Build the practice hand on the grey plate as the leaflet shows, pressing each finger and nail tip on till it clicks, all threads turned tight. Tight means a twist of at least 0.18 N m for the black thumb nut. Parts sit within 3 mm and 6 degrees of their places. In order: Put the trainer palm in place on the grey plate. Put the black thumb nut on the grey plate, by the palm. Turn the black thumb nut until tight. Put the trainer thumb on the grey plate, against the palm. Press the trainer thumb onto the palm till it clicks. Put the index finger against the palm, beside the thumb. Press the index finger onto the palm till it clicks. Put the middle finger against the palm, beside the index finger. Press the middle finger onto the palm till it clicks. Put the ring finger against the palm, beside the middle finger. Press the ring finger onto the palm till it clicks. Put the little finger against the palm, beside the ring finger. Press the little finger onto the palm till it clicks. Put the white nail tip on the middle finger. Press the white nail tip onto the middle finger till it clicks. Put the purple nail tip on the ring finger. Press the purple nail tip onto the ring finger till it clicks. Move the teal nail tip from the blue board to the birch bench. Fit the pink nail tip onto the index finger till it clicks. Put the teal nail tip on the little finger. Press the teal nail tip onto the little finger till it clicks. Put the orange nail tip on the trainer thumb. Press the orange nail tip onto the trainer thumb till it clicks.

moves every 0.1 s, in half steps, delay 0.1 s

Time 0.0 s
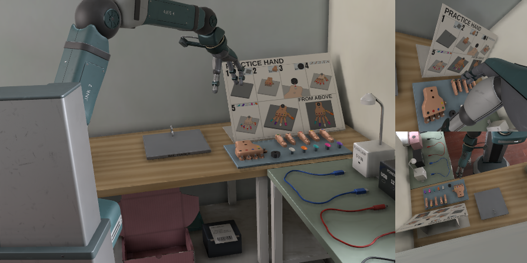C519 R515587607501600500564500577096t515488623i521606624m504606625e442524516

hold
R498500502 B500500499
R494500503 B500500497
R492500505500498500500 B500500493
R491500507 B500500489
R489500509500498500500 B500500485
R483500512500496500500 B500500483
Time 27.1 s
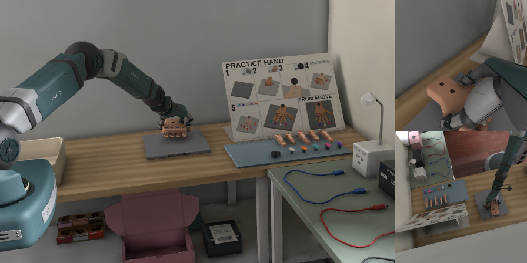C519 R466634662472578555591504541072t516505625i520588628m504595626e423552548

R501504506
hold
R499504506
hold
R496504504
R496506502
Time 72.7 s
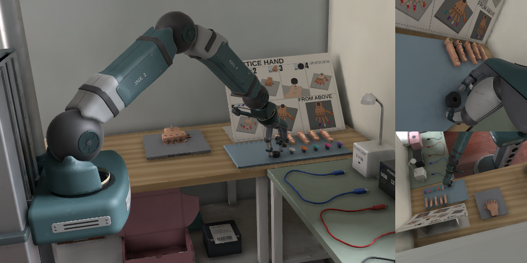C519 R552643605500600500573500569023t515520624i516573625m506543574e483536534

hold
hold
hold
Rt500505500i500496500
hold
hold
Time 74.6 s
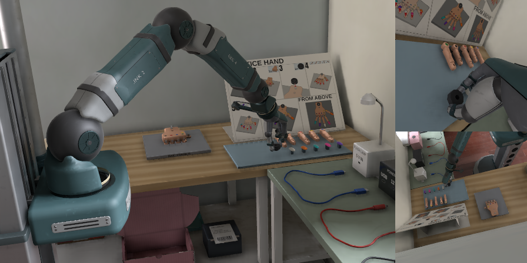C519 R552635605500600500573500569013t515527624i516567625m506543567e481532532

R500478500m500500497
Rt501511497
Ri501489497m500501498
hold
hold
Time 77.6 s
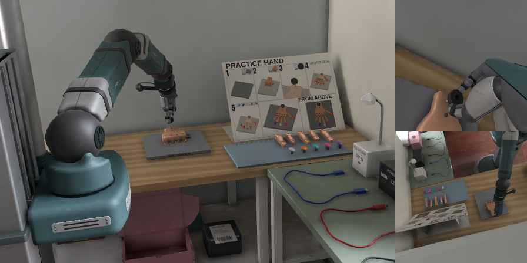C519 R464630671500600500520500598013t515528624i515567625m506545563e445547560

hold
R500502504
R503504506
R505506508
R505506508
R502510504
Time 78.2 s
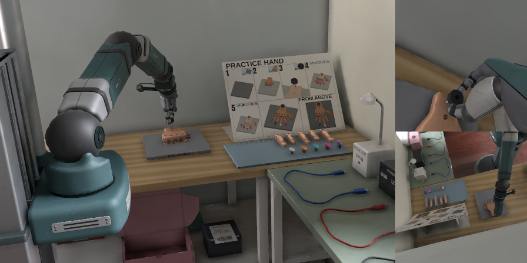C519 R464631672500600500520500598013t515528624i515567625m506545563e445549561

R500512500
R500510500
R500508500
R500506500
R500506498
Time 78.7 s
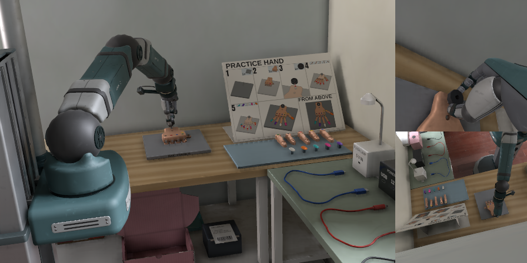C519 R464634672500600500520500598013t515528624i515567625m506545563e446551562

R500508498
R500508500
R500506500
R500504500
R500506500
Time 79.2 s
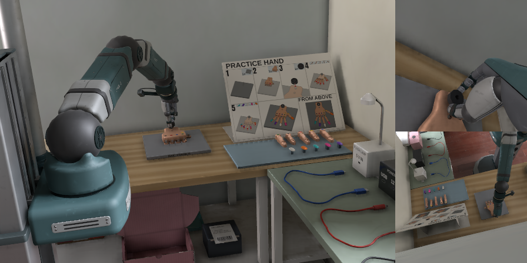C519 R464636672500600500520500598013t515528624i515567625m506545563e446552562

hold
R500504498
R500506500
R500500500
hold
hold
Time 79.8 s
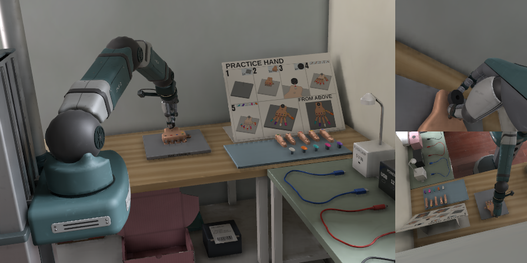C519 R465636672500600500520500598014t515527624i515566625m506545563e446552562

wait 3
Rt501509498i501491498
Rt500503499i500498499m500500501
Rt500495500i500505500m500500502
Rt498496500i503504500m500500503
Rt492498500i508502500m500500503
Rt486503500i514496500
Rt484508500i514493500m500500502
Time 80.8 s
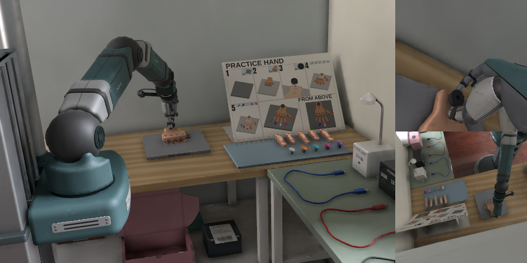C519 R464636672500600500520500598018t507524624i523570625m506545566e446552562

Rt490509500i510492500
Rt498509500i502492499
Rt506510499i496490498m500500501
Rt508510499i493490498
Rt508505500i495493499
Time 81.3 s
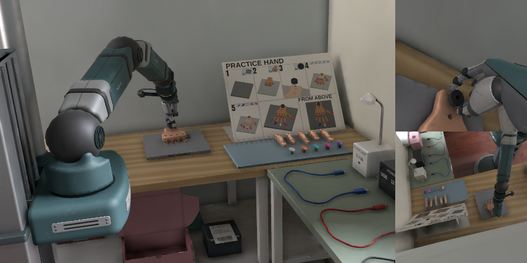C519 R464636672500600500520500598002t500535624i531560625m506545568e446552562

Rt508503500i495494498m500500501
Rt509503499i494495497
Rt510503499i493495497
Rt511504498i493495497
Rt511505498i492494498
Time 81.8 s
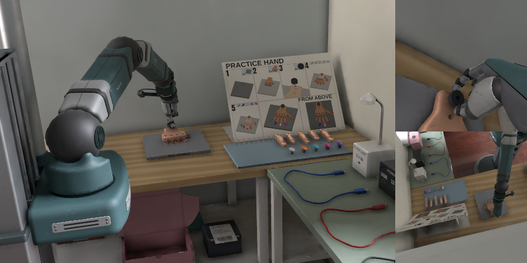C519 R464636672500600500520500598009t505531624i524564625m506545569e446552562

Rt511506498i493493498
Rt510508498i494492498
Rt508509498
Rt504498500i498501500
Rt503495500i499504500
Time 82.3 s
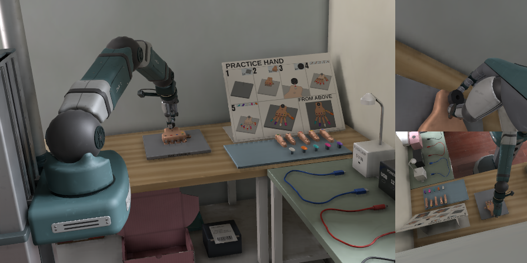C519 R465636672500600500520500598014t515527624i515567625m506545569e446552562

Rt501495500i499504500
Rt494497500i504503500
Rt487502500i512499500
Rt482507500i516494500
Rt486509500i514492500
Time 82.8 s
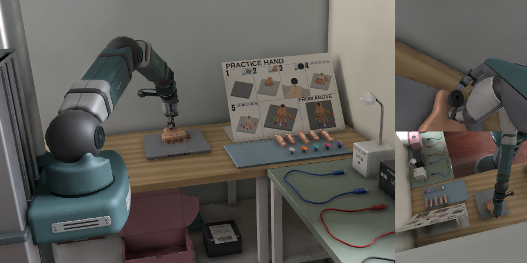C519 R464636672500600500520500598017t504525625i526569626m506545569e446552562

Rt494509499i506491499
Rt503510499i498491498
Rt508510499i494490498
Rt508506500i494492498m500500501
Rt508504500i495493498
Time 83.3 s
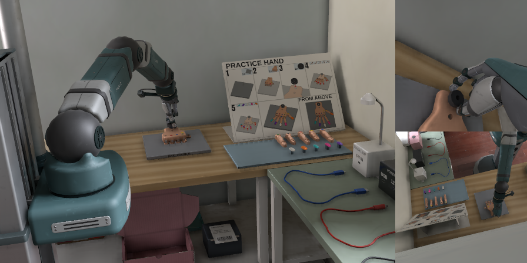C519 R464636672500600500520500598003t500535624i530561625m506545569e446552562

Rt508504500i494494498
Rt510504499i494494498
Rt511504498i492495497
Rt512504498i492494497
Rt512505498i492493497
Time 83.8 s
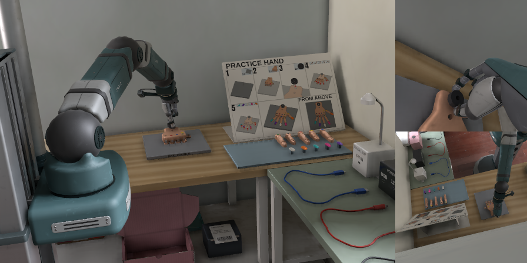C519 R464636672500600500520500598010t506530624i523565625m506545570e446552562

Rt512507498i494492498
Ri496491498
Rt505499500i497500500
Rt503497500i499503500
Rt502495500i499504500
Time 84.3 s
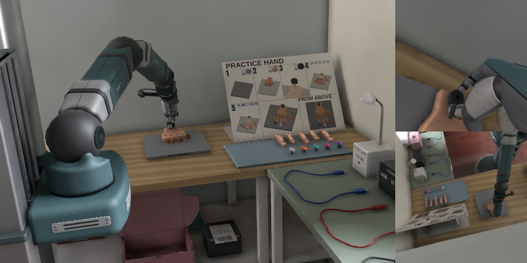C519 R465636672500600500520500598016t515526624i515568626m507545570e446552562

Rt498497500i502503500
Rt490499500i509500500
Rt484504500i515495500
Rt483508499i515492499
Rt490509499i509492499
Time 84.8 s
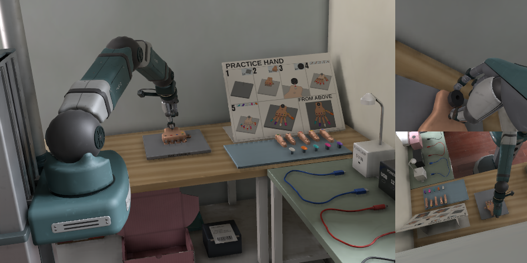C519 R464636672500600500520500598014t501526624i529566626m506545570e446552562

Rt499510500i501492499
Rt506510500i495490499
Rt508510500i494490498
Rt508504500i495493498
Ri495494498
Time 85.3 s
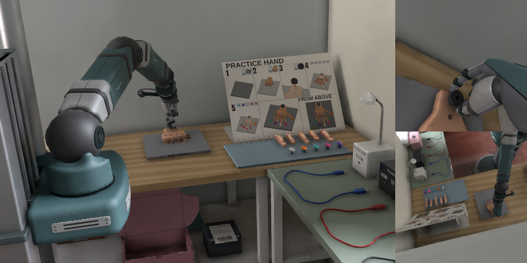C519 R464636672500600500520500598003t500535624i530560626m506545570e446552562

Rt509503499i494495497
Rt510503498i493495497
Rt511504498i492495497
Rt512505498i492494497
Rt512507498i493493498
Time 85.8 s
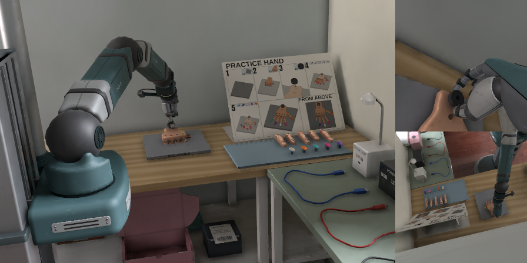C519 R464636672500600500520500598011t507529624i521565625m506545570e446552562

Rt511508498i495492498
hold
Rt504498500i498502500
Rt503495500i499504500
Rt500496500i500504500
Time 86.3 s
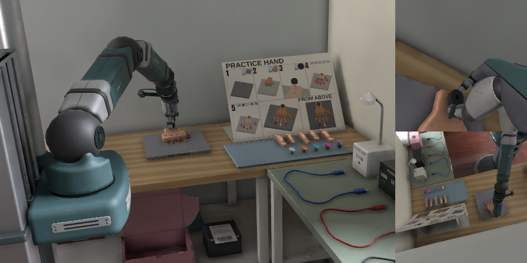C519 R465636672500600500520500598017t515525624i515569625m507545570e446552562

Rt494498500i506502500
Rt486502500i513498500
Rt483507500i516493500
Rt487509499i512491499
Rt496510499i504491499
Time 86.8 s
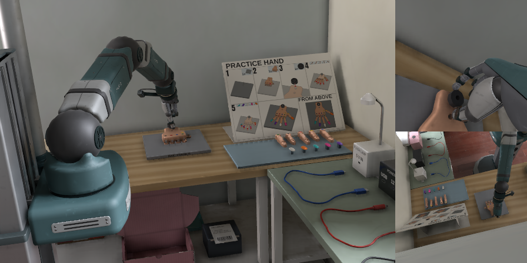C519 R464636672500600500520500598011t499528624i531565625m506545570e446552562

Rt504510499i497491498
Rt508510499i494491498
Rt508505500
Ri495494498
Rt508503500i494494498
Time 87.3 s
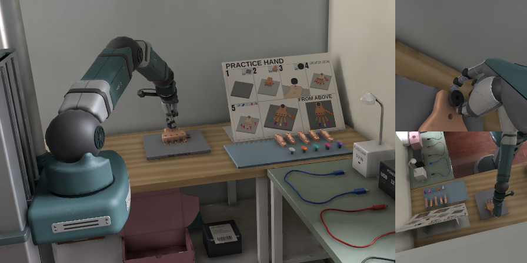C519 R464636672500600500520500598003t501534624i530561625m506545570e446552562

Rt509503499i493495498
Rt511504499i493495498
Rt512505498i493494497
Rt512506498i493493497
Rt510507497i493492497
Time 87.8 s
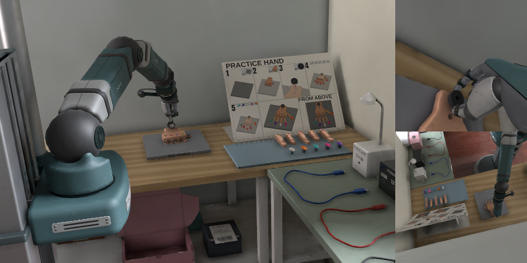C519 R464636672500600500520500598012t509529624i520566625m506545570e446552562

Rt509508498
Rt504499500i497501500
Rt503496500i499504500
Rt501496500i499505500
Rt496497500i503503500
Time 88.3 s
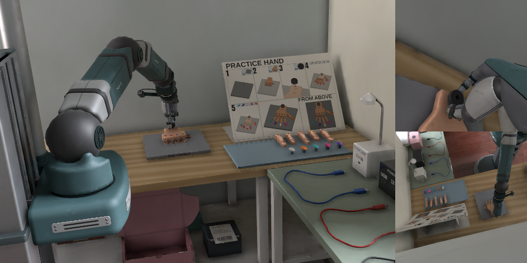C519 R464636672500600500520500598018t516524624i514570625m507545570e446552562

Rt488500500i510500500
Rt483505500i516494500
Rt484509500i515492500
Rt492509500i507491500
Rt501510499i499491499
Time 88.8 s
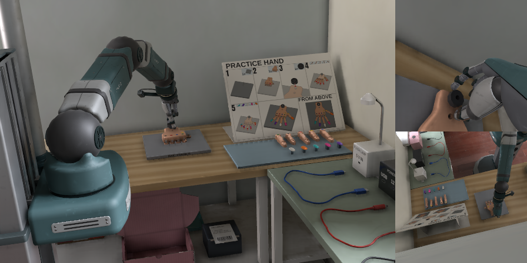C519 R464636672500600500520500598009t496530625i532563625m506545570e446552562

Rt508511499i495490498
Rt509507500i494492498
Rt508504500
Rt508503500i494494498
Rt509503499i494494497
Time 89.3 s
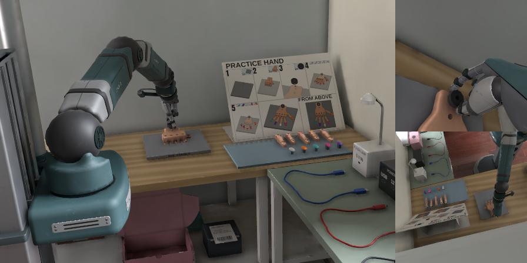C519 R464636672500600500520500598004t501534624i529562626m506545570e446552562

Rt511503498i493494497
Rt512504498i493494497
Rt512505498i492493497
Rt512507498i493492497
R500498498t510508498i495491498
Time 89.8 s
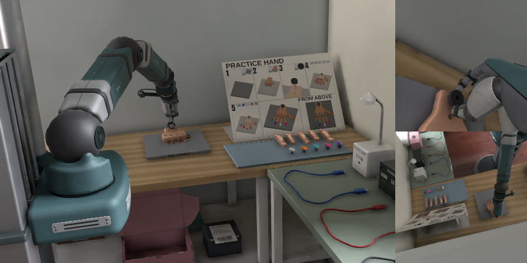C519 R465636672500600500520500598013t510528624i518567625m506545570e446552562

Rt506499500i497500500
Rt503497500i499502500
Rt502495500i499504500
Rt499496500i501503500
Rt492499500i508501500
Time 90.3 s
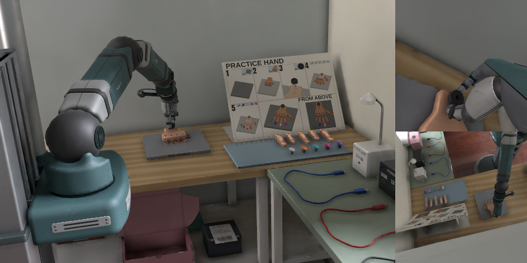C519 R464636672500600500520500598019t516524624i515571625m507545570e446552562

Rt485504500i514496500
Rt483508500i516492500
Rt488509499i510491499
Rt497509500i502491499
Rt505510499i496491498
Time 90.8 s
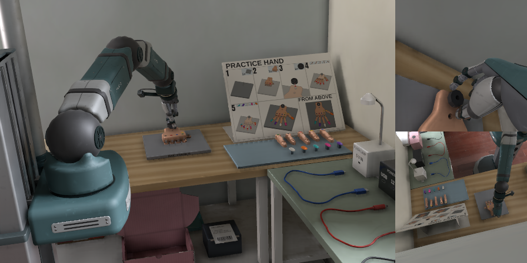C519 R464636672500600500520500598006t497532624i532561625m506545570e446552562

Rt508510499i494491498
Rt508505499i495493498
Rt508504500i495494498
Rt509503500i494494498
Rt510503499i493495497
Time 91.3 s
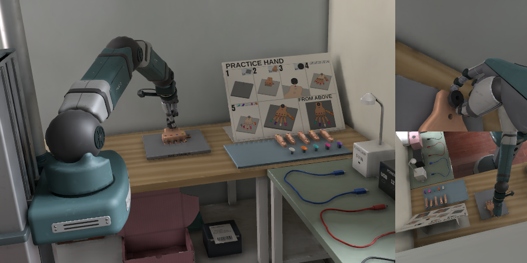C519 R464636672500600500520500598005t501534624i528562626m506545570e446552562

Rt511504498i492495497
Rt512505498i492494497
Rt512506498i493493498
Rt511508498i495492498
Rt509509498
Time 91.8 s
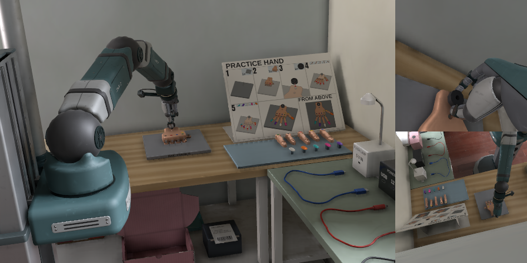C519 R465636672500600500520500598013t512528624i517567625m506545570e446552562

Rt504499500i498501500
Rt503495500i499504500
Rt501495500
Rt495497500i504502500
Rt487502500i512498500
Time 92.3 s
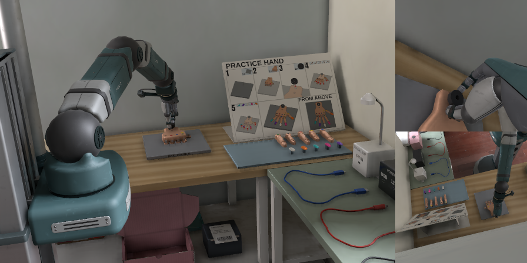C519 R464636672500600500520500598020t515523624i516571625m507545570e446552562

Rt483507500i516494500
Rt485509499i514492499
Rt494509499i506492499
Rt503510500i498491499
Rt508510499i494490498
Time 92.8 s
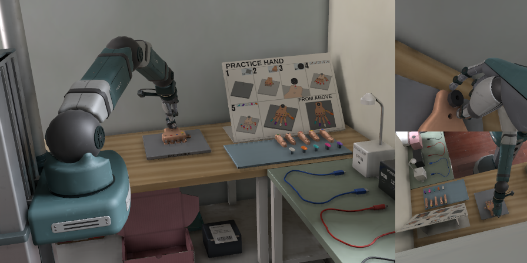C519 R464636672500600500520500598004t498534624i532561625m506545570e446552562

Rt508506500
Rt508504500i495494498
Rt508503500i494494498
Rt509503499i493495498
Rt510504498i492495497
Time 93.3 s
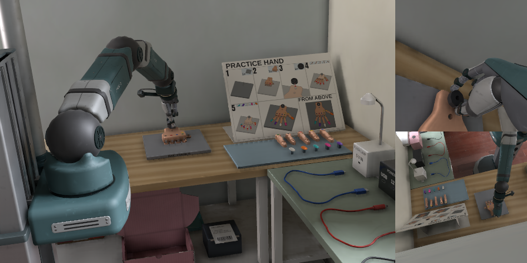C519 R464636672500600500520500598006t502533624i527562626m506545570e446552562

Rt511504498i492494497
Rt512506498i493493498
Rt511507498i494492498
Rt509508498
Rt504499500i497500500
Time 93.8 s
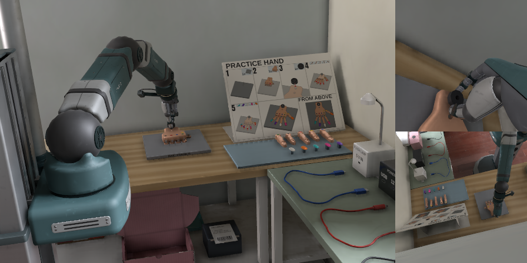C519 R464636672500600500520500598013t514528624i516566626m506545570e446552562

Rt503497500i499503500
Rt502495500i499505500
Rt498497499i502503499
Rt490499499i509500499
Rt484505500i515495500
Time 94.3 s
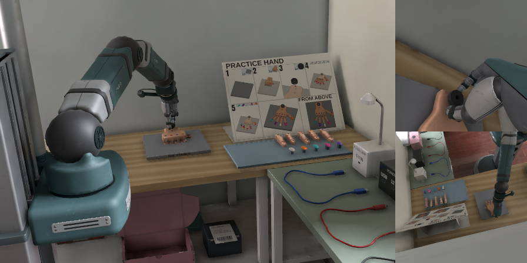C519 R464636672500600500520500598019t513523624i518570625m506545570e446552562

Rt483508500i515492500
Rt490509500i509492500
Rt499510500i500491499
Rt506510499i495491498
Rt508509499i494490498
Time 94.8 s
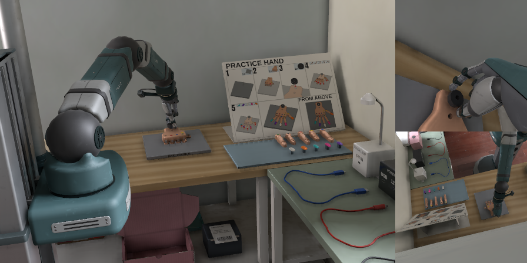C519 R464636672500600500520500598003t499535624i531561625m506545570e446552562

Rt508504500i495493498
Rt509503500i495493498
Rt509503499i494494497
Rt511503499i493494497
Rt512504498i492494497
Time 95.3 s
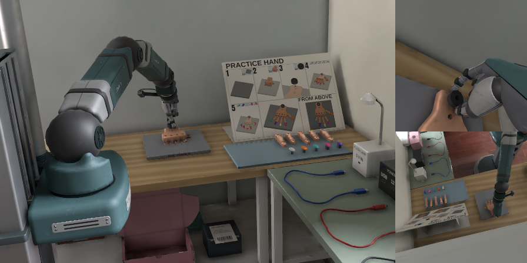C519 R465636672500600500520500598007t503532624i527563625m506545570e446552562

Rt512505498i492493497
Rt512506498i493492497
Rt510508498i494491498
Rt508509498i497491498
Rt504498500i498501500
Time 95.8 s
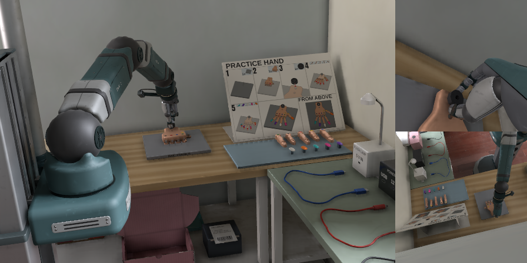C519 R465636672500600500520500598013t514528624i515567625m507545570e446552562

Rt502495500i499504500
Rt500495500i500504500
Rt493497500i506502500
Rt486502500i513498500
Rt482507500i516493500
